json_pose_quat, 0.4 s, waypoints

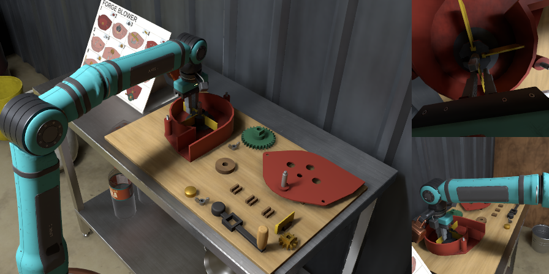R 680 208 64, 0 0 -100, -98 -18 0, 15. Base. Camera 47 -880 959, 42 66 -63, 84 -54 0
{"arm": {"position": [0.680, 0.208, 0.064], "rotation": [0.002, 0.767, -0.642, 0.000], "gripper": 0.015}, "base": [0.000, 0.000, 0.000]}

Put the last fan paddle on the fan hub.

{"arm": {"position": [0.678, 0.191, 0.130], "rotation": [0.001, 0.767, -0.642, 0.000]}}
